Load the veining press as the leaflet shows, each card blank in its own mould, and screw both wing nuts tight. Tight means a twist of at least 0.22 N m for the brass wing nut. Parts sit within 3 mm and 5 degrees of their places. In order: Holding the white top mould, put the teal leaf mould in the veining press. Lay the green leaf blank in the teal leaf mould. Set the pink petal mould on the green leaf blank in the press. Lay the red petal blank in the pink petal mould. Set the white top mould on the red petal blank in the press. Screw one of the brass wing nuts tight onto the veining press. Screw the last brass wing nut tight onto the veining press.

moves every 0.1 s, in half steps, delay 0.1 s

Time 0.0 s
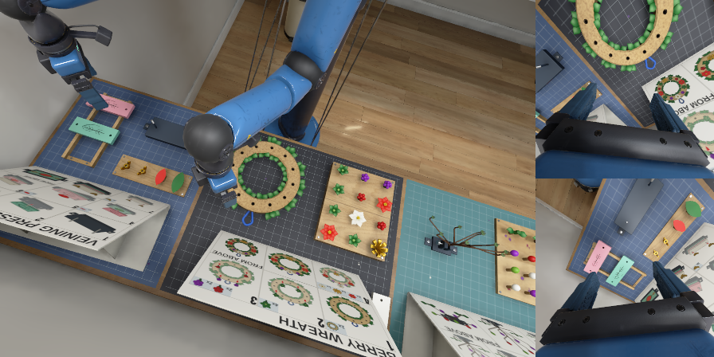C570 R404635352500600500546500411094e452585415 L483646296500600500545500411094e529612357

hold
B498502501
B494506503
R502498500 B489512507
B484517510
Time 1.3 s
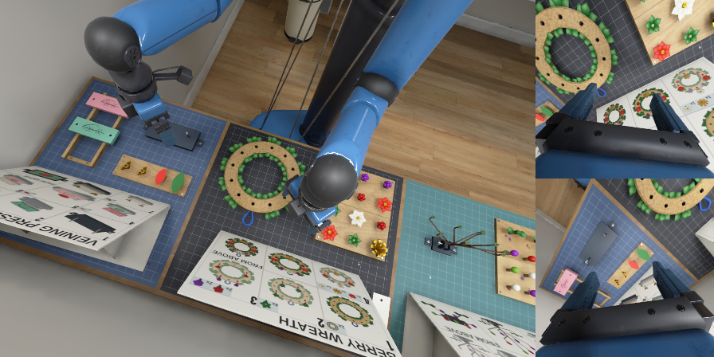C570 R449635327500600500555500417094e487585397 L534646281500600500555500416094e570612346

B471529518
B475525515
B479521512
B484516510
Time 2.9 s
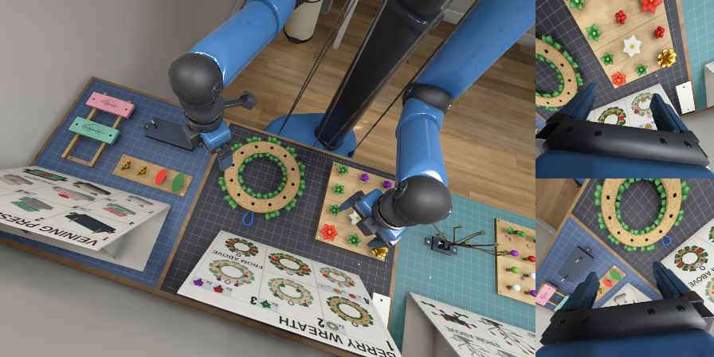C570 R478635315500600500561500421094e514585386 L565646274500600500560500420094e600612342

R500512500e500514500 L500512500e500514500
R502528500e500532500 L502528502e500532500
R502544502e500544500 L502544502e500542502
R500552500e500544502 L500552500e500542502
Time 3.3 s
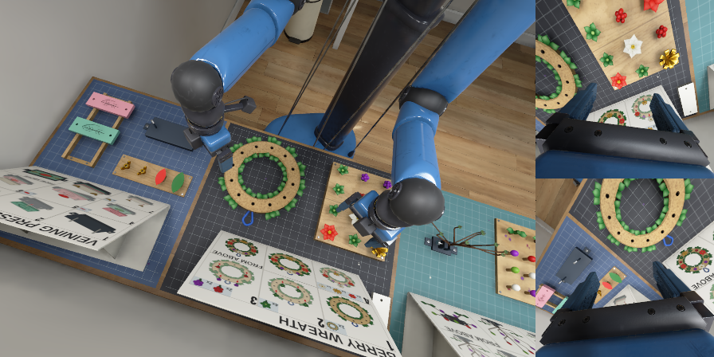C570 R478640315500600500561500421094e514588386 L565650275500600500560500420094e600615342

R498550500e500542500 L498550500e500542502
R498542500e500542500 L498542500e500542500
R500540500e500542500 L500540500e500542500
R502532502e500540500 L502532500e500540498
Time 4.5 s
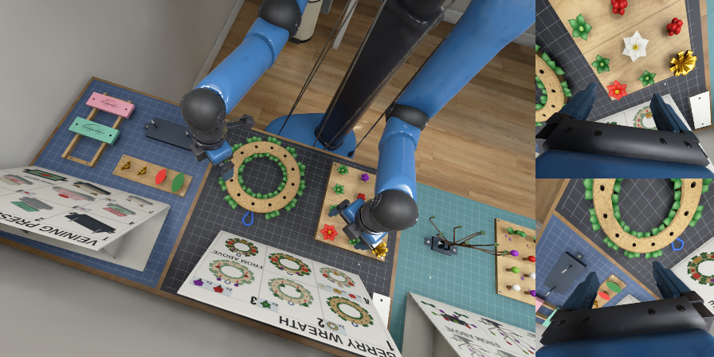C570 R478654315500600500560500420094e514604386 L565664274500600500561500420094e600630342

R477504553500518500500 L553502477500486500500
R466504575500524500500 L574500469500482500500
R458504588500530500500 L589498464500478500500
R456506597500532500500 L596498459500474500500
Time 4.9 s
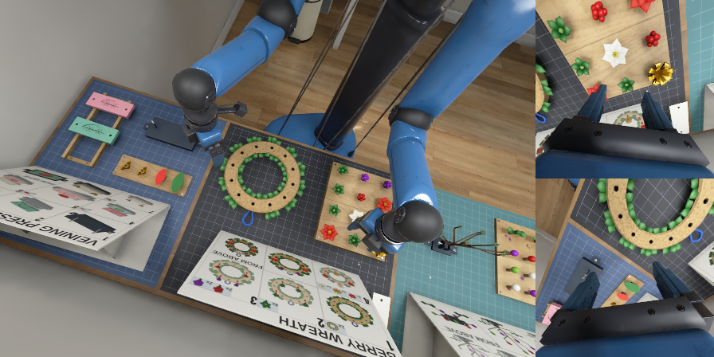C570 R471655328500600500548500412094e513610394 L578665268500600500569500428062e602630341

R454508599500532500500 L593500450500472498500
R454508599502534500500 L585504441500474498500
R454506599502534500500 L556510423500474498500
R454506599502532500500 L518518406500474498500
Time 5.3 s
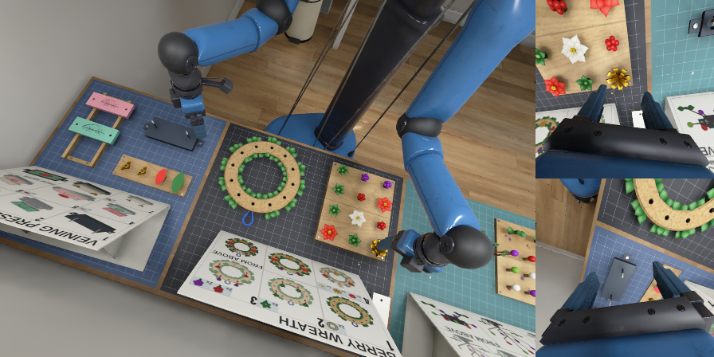C570 R461656350500600500524500403094e512618407 L598665257500600501583501444062e606629334

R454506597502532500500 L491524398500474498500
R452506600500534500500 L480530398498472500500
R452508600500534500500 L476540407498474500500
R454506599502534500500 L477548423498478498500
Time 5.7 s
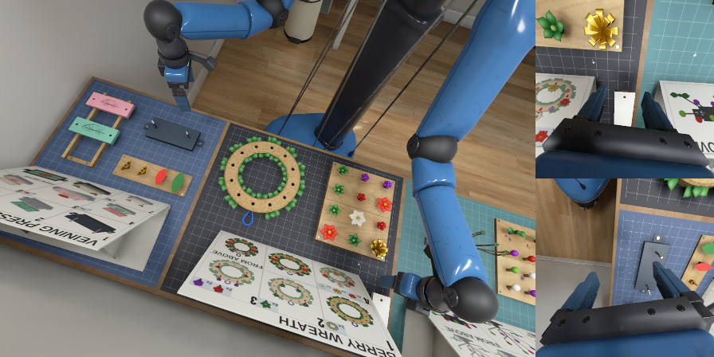C570 R451658372500600499498499400094e511622418 L596672235500600501592501462062e605622316

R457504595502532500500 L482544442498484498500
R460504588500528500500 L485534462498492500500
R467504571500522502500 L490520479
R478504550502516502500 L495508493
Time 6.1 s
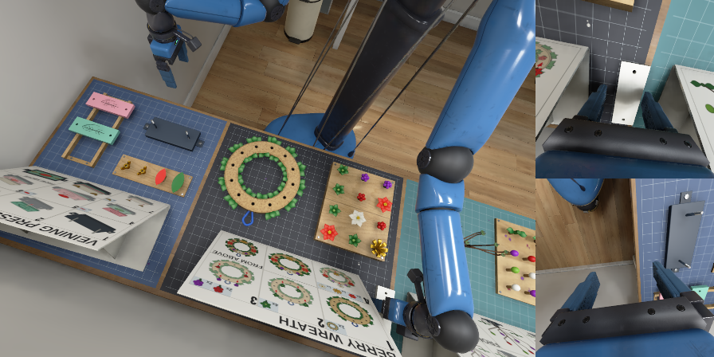C570 R442659392500600499476499403094e509624427 L593680224500600501596500471062e602613303

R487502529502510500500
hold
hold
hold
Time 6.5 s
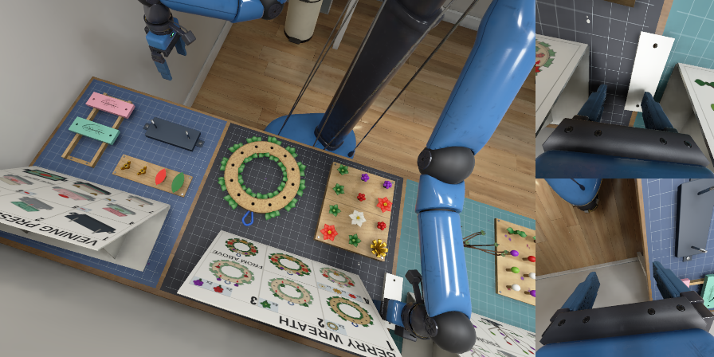C570 R440659397500600500470500405094e508624429 L593681224500600500596500471062e602612302

hold
L509498519
L521496541
L536498559500498500500
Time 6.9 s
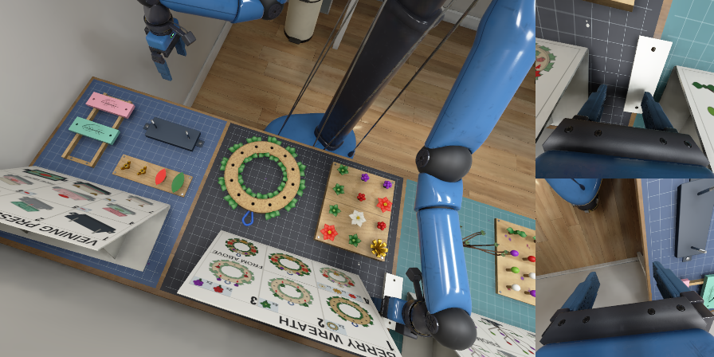C570 R440659397500600500470500405094e509624429 L594681226500600500596500471062e602613304

L545500561
L543504547
L535504526
L520504511
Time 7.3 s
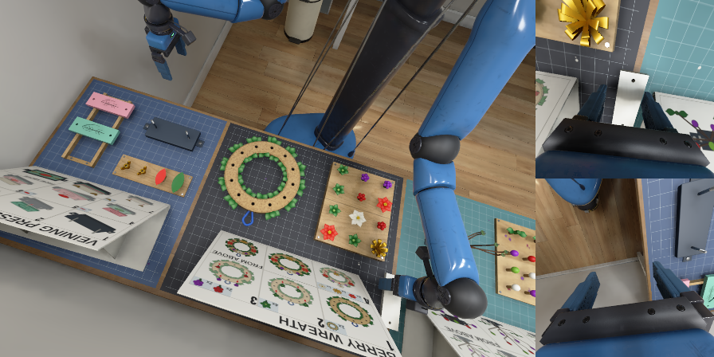C570 R440659397500600500470500405094e509624429 L603681237500600500596500472062e606622316

hold
hold
hold
hold
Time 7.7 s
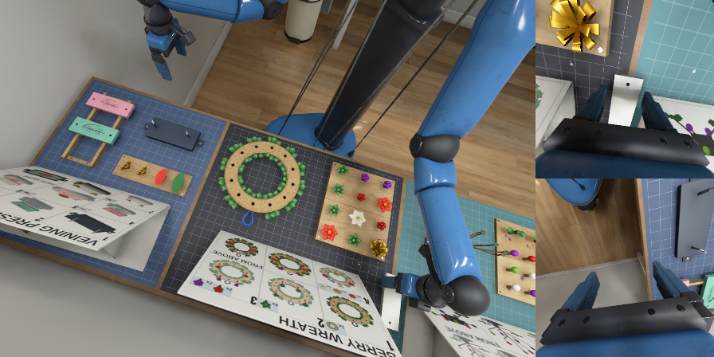C570 R440659397500600500470500405094e509624429 L604681238500600500596500471062e607623318

hold
hold
L503498504
L507498507
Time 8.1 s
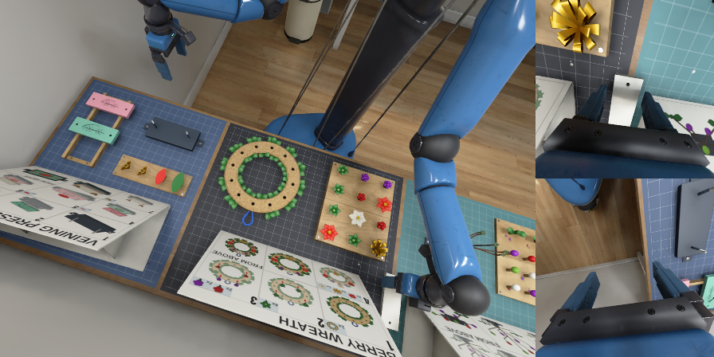C570 R440659397500600500470500405094e509624429 L604681238500600500596500471062e607622318

L505498505
hold
L500498500500498500500
hold
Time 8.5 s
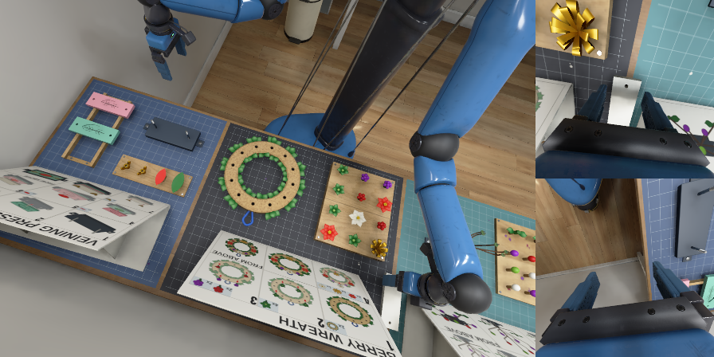C570 R440659397500600500470500405094e509624429 L605681239500600500596500472062e607623319

hold
L500514500
L500526500
L500526500
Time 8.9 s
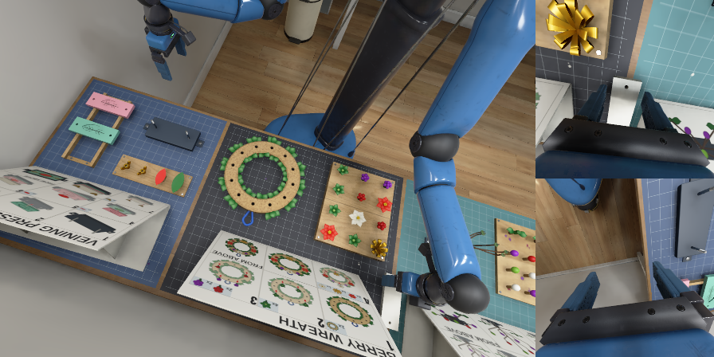C570 R440659397500600500470500405094e509624429 L605683239500600500596500472062e608623319

L502520500
L502512502
L500504500
hold
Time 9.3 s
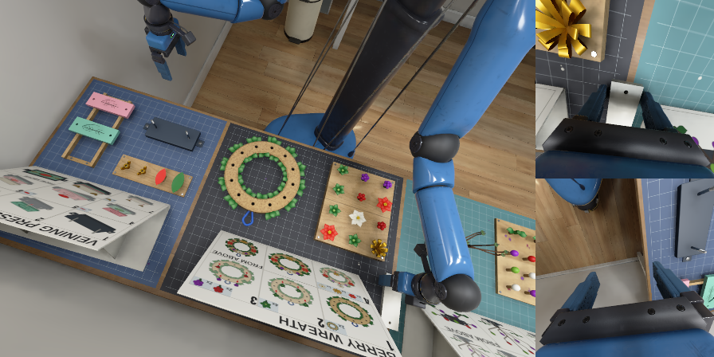C570 R440659397500600500470500405094e509624429 L605687239500600500596500472062e608623318

L500498500498500500460
L500500500500500500460
L500500502500500500460
hold
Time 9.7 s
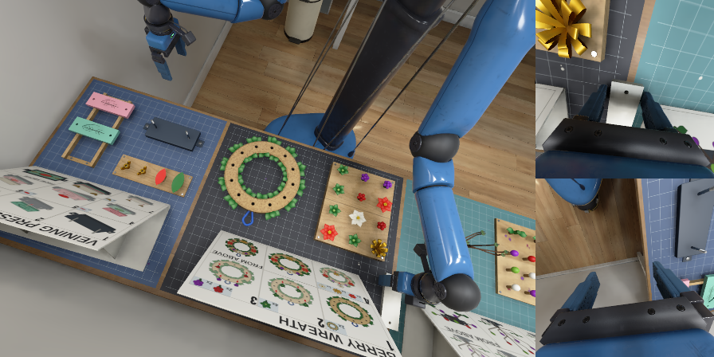C570 R440659397500600500470500405094e509624429 L605687239500600500596500472054e608623319

L500500500500500500460
L500500500500500500490
L500500500500500500490
L500500500500500500490
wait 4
L501484504
L502464510
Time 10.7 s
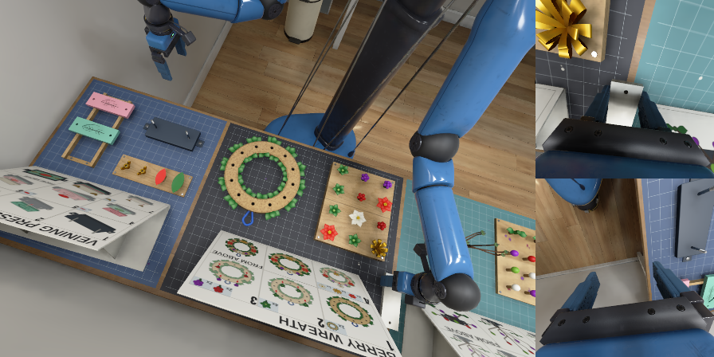C570 R440659397500600500470500405094e509624429 L605687239500600500596500472050e608623319

L501440516
L502426526
L503422552
L504432583
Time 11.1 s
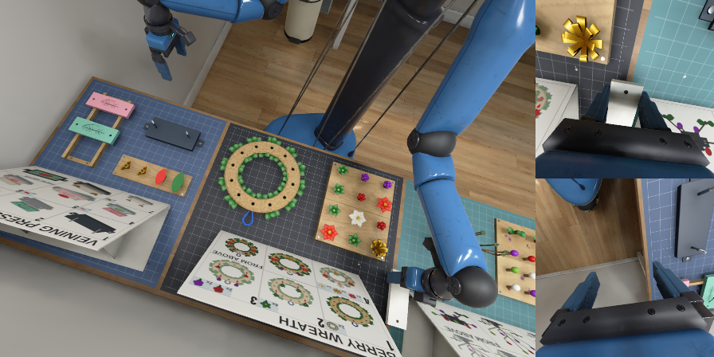C570 R440659397500600500470500405094e509624429 L606675242500600499596500472050e608625322

L500456604
L493482615
L468500609
L440508598
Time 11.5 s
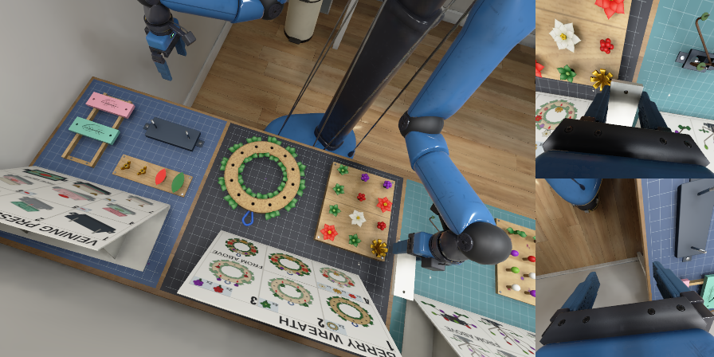C570 R440659397500600500470500405094e509624429 L605665263500600499596500472050e608630340

L420508587
L408504579
L403502575
L405502575
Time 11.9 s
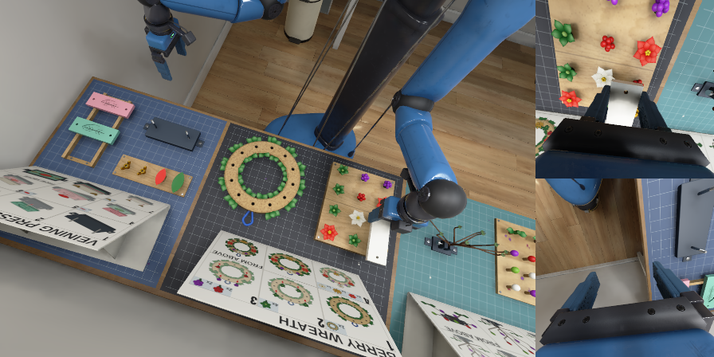C570 R440659397500600500470500405094e509624429 L589666282501600499596499472050e608632356

L405500575
L405500575
L405502575
L405500573
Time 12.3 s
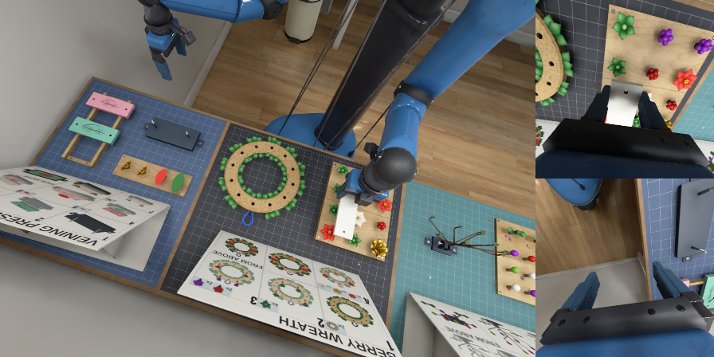C570 R440659397500600500470500405094e509624429 L568666299501600499596499472050e611632362

L409500571
L418500565
L437500549
L457500534
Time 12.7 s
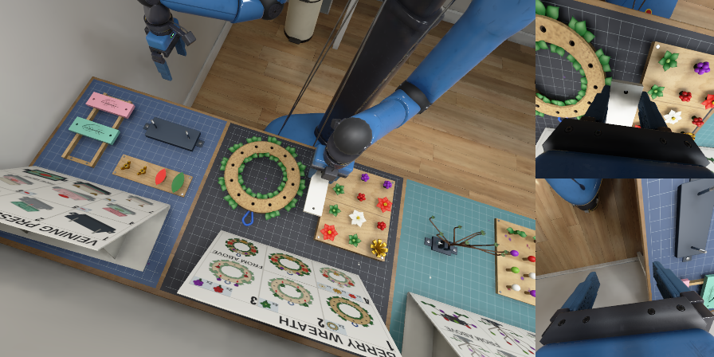C570 R440659397500600500470500405094e509624429 L549666314501600499596499472050e610632360

L476500516
hold
hold
hold
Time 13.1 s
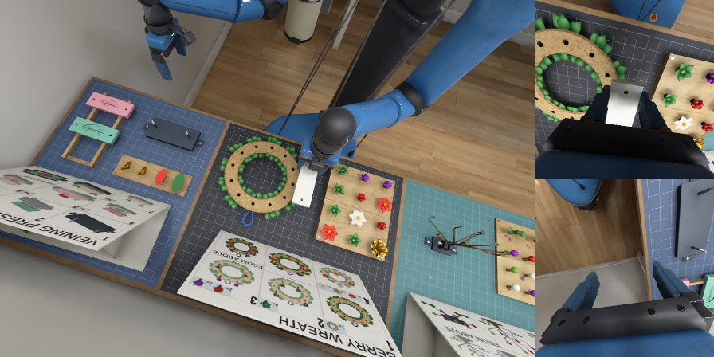C570 R440659397500600500470500405094e509624429 L543666318500600500596500472050e608632359

hold
B502495505
B507485512
L498498502 B512474521
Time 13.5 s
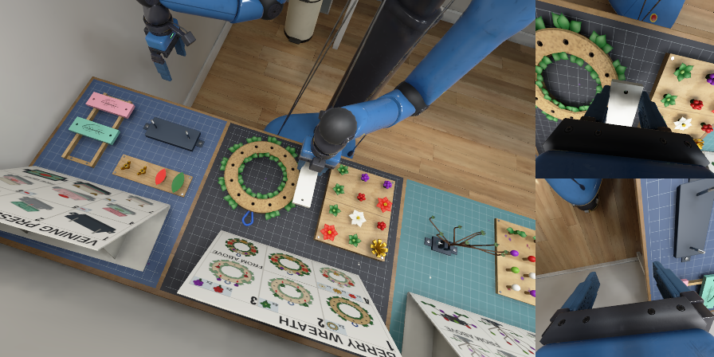C570 R439659396500600500471500404094e508624429 L544666318500600500596500473050e607632359

B517465528
B521457535
B524451541
B526446545
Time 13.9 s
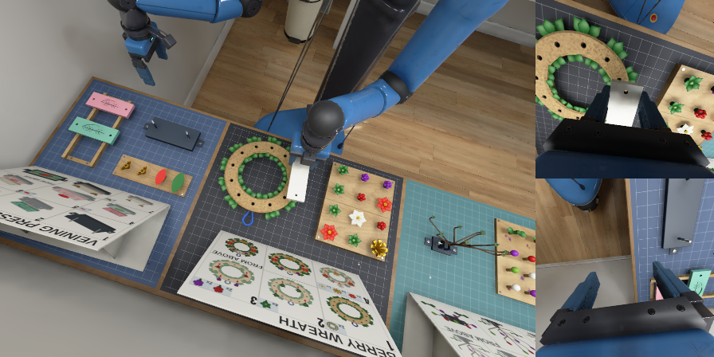C570 R424659390500600500480500402094e493624429 L536666323500600500598500482050e598632368

B528444548
B529443549
B529443548
B527446545
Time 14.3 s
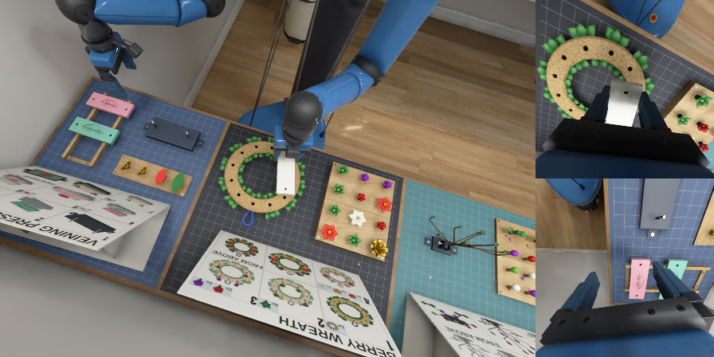C570 R405659377500600500494500400094e467624426 L525666327500600500600500497050e579632380

B524451541
B521457536
B517465530
B512474522
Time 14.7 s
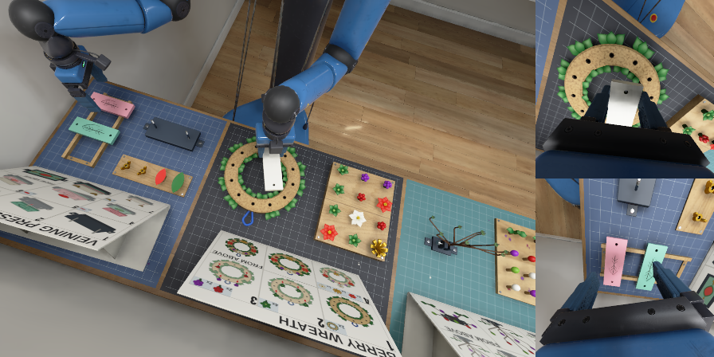C570 R389660365501600500506500400094e444624420 L514666329501600500600499509050e562632389

B507484513
hold
hold
R504498499500502500468 B500500500
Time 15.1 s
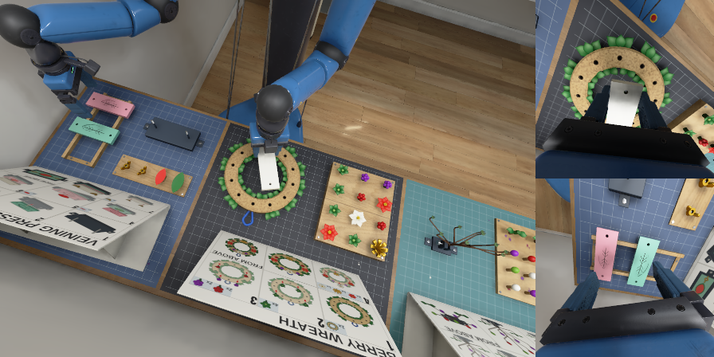C570 R385660361501600500510500400094e436624417 L511666330501600500599499512050e555632392

R496506489500510502500
R481518475500518502500
R471534462500530500500
R468544455498540500500
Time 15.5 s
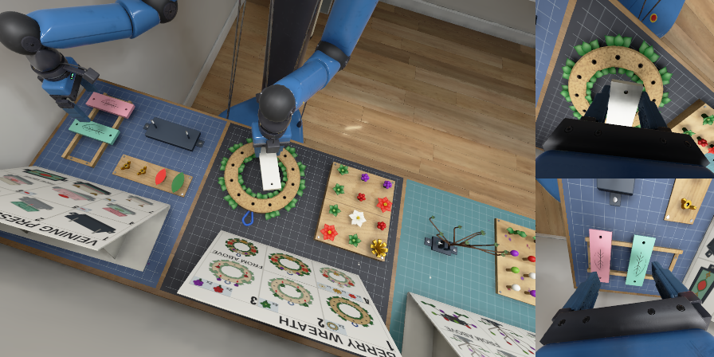C570 R383662357500600501500501400083e435623416 L512666330500600500599500512050e555632392

R477554463498542500500
R488558476498536500500
R494548489498522502500
R497534496
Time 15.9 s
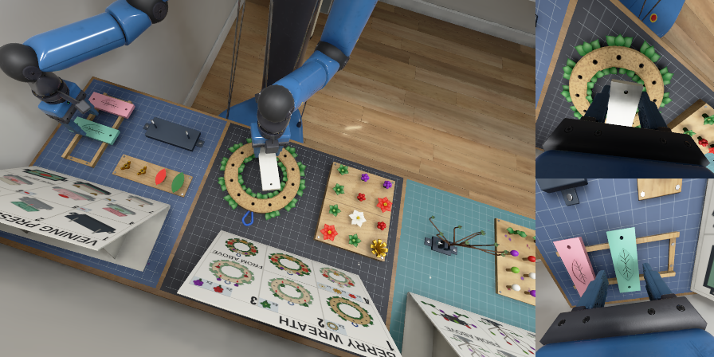C570 R378674350500600500472500404062e431619410 L512666329500600500599500512050e555632392

R500518500
R500506500500500500500
hold
hold
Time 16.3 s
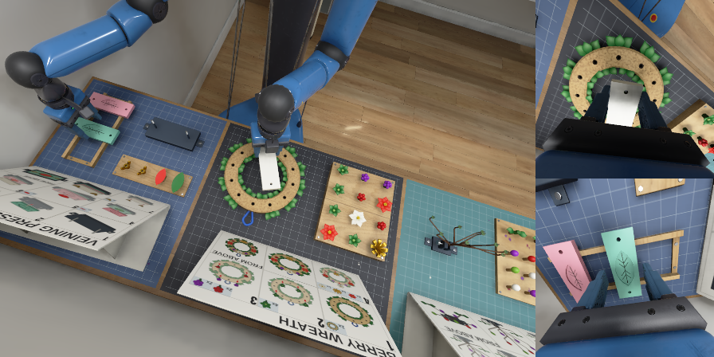C570 R378678350499600500470500405062e431619410 L512666330500600500599500512050e555632392

hold
hold
R500512502
R500526502
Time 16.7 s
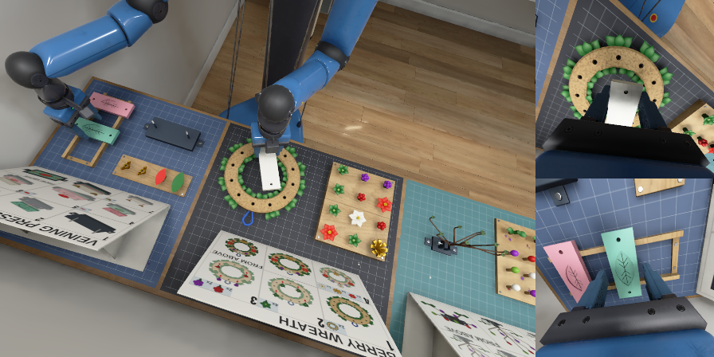C570 R378678350499600500470500405062e431619410 L512666330500600500599500512050e555632392

R500528500
R500522500
R500512500
hold
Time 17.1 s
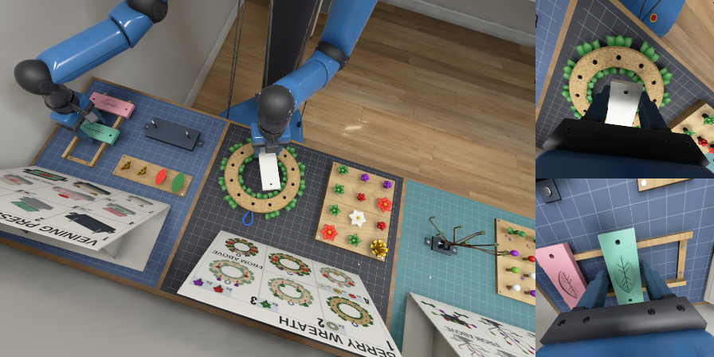C570 R378684350500600500470500405062e431619410 L512666330500600500599500512050e555632392

hold
R500500500500500500460
R500500500500500498460
R500498500500500500460
hold
R500500500500500500460
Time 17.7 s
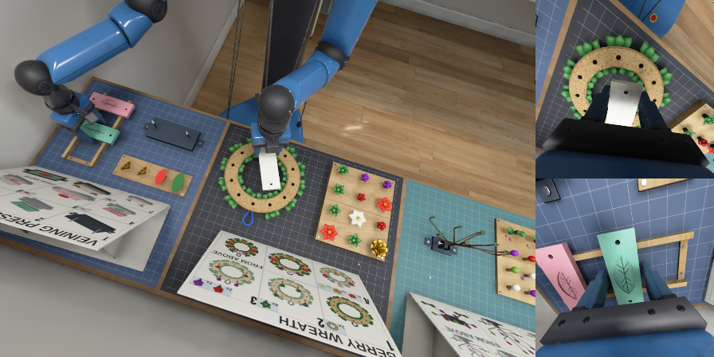C570 R378684350500600500470500405057e430619410 L512666330500600500599500512050e555632392

R500500500500500500490
R500500500498500500490
R500500500498500500490
R500500500500500500500
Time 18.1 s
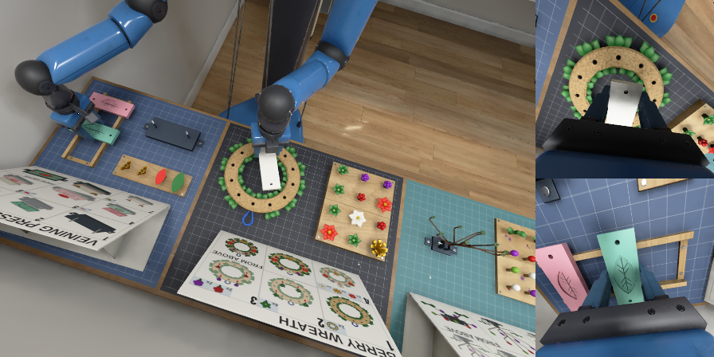C570 R378684350500600500470500405050e431619410 L512666330500600500599500512050e555632392

hold
hold
hold
hold
R500484500
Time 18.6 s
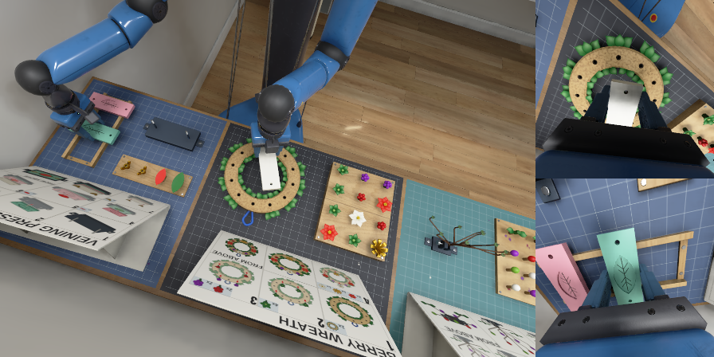C570 R378684350500600500470500405050e431619410 L512666330500600500599500512050e555632392

R500464500
R506440501
R520426501
R555440499
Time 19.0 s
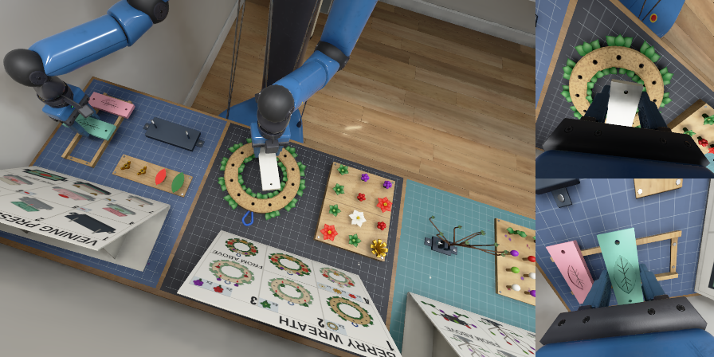C570 R379674350499600500470499405050e431619411 L512666329500600500599500512050e555632392

R589464497
R609484495
R615496494
R615500494
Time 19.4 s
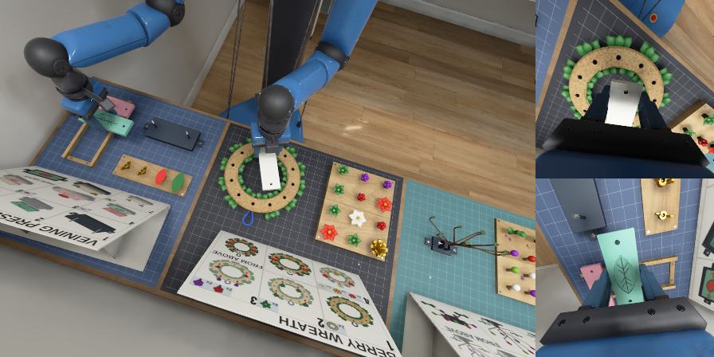C570 R398667349499600500470499405050e440624414 L512666330500600500599500512050e555632392

R611502495
R605502496
R595502496500498498500
R568510496
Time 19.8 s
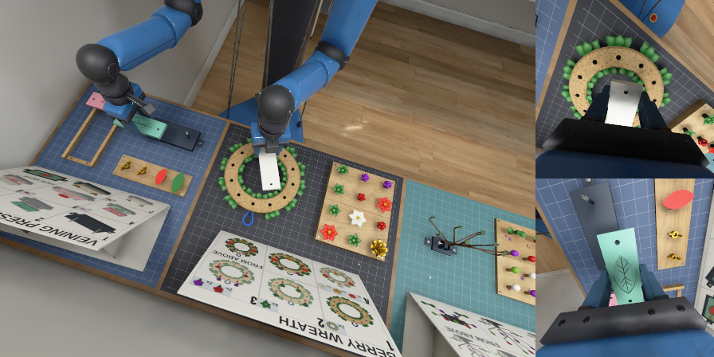C570 R422667348499600500470499404050e450628419 L512666330500600500599500512050e555632392

R540518497
R516512499
R504504501
hold
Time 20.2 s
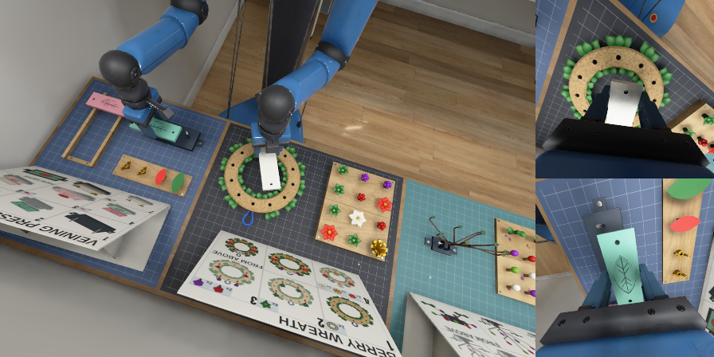C570 R429670348500600500471500404050e454629422 L512666330500600500599500512050e555632392

hold
hold
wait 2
R507500503
R516502509
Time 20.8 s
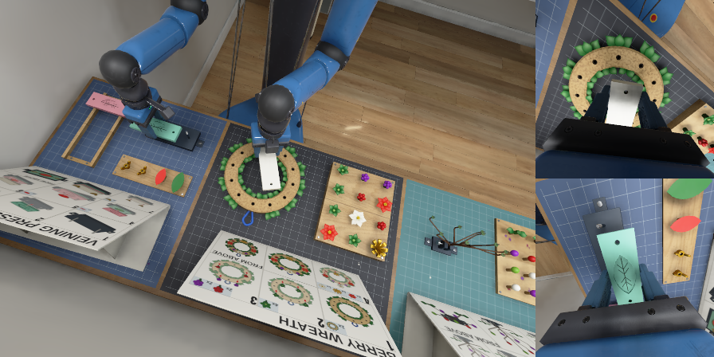C570 R430670348500600500471500404050e454629422 L512666330500600500599500512050e555632392

R525502514
R529502515
R527502514502500500500
R520502511
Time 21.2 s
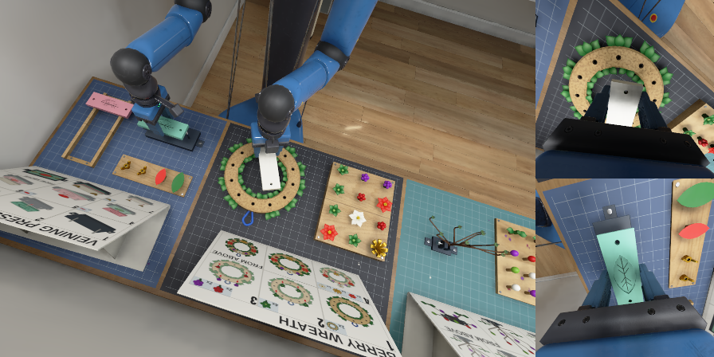C570 R435671351500600500471500404050e456630425 L512666330500600500599500512050e555632392

R513500506
R507500503
R502504502
R500508500
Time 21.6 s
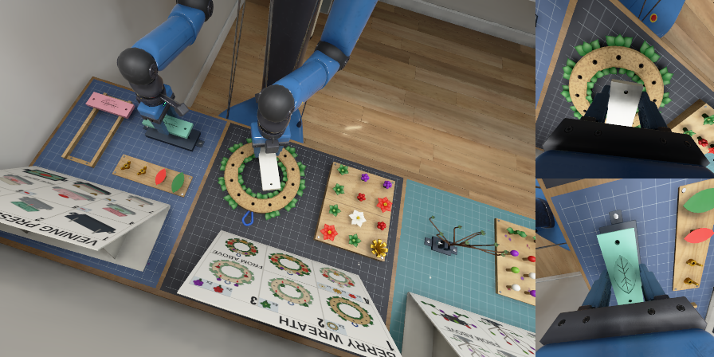C570 R437671352500600500471500404050e457630427 L512666330500600500599500512050e555632392

R500510500
R500510502
R500506502
hold
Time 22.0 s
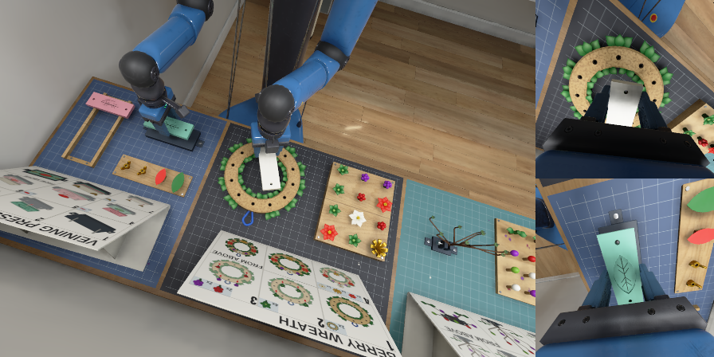C570 R437673352500600501471501404050e457630427 L512666330500600500599500512050e555632392

hold
R500514500
R500530500
R500536500
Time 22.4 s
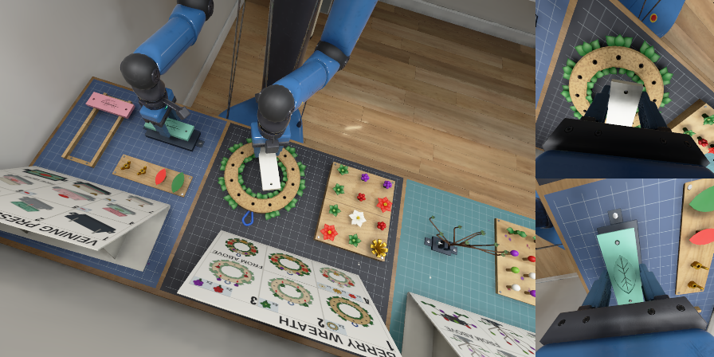C570 R437676352500600501471501404050e457630427 L512666330500600500599500512050e555632392

R500534500
R500528500
R500518500
R500508502
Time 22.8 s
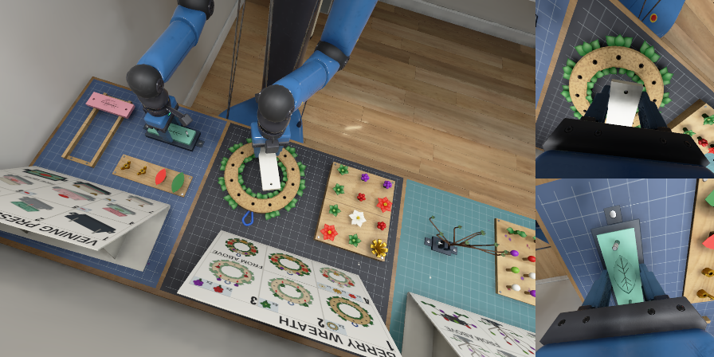C570 R437683352500600501471501404050e457631428 L512666330500600500599500512050e555632392

hold
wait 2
R500502500500500500510
R500502500500500500509
hold
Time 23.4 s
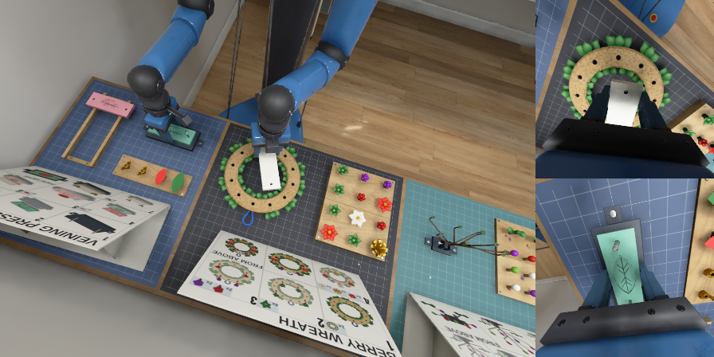C570 R437683352500600500471500404050e457631428 L512666330500600500599500512050e555632392

hold
hold
hold
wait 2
R500476500
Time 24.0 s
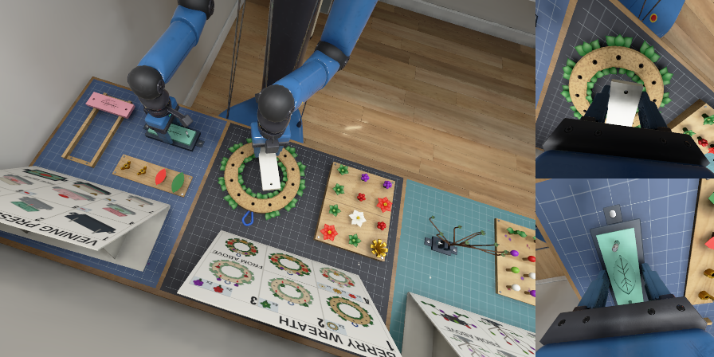C570 R437683352500600500471500404059e457631428 L512666330500600500599500512050e555632392

R500452498500496500482
R504432485500470500500
R509428468500442500500
R514450441500426500500
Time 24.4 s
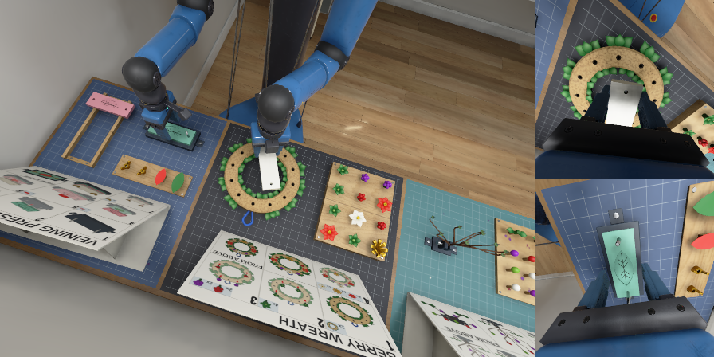C570 R438674351500600500480500402059e457630426 L512666330500600500599500512050e555632392

R518478418500420500500
R518494406500416500500
R520498405500416500500
R521498407500416498500
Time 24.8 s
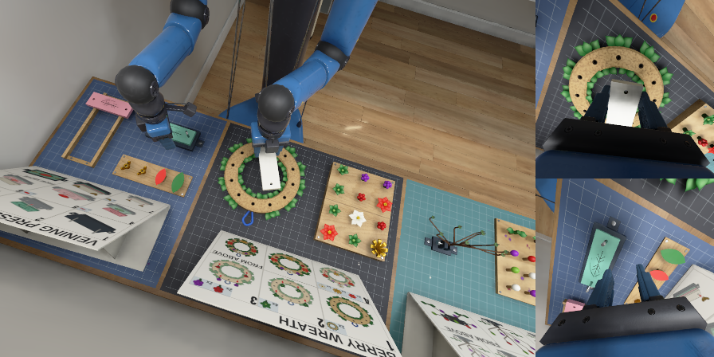C570 R441668334499600500539500408041e455625411 L512666330500600500599500512050e555632392

R519502409500416498500
R517522422498418500500
R513544437498424500500
R508550464498450500500
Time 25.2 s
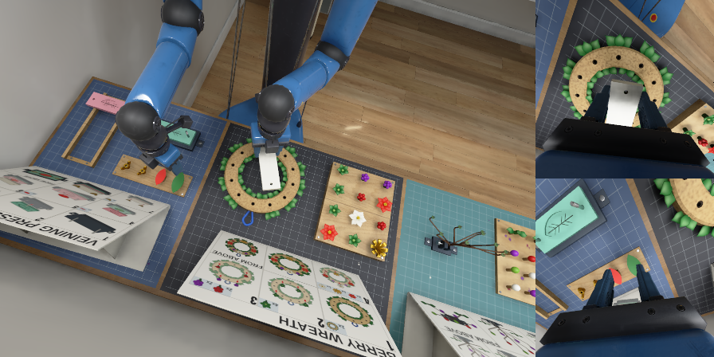C570 R445670315500600501586501449041e455615393 L512666330500600500599500512050e555632392

R502542487498478500500
R500526500498492500500
hold
hold
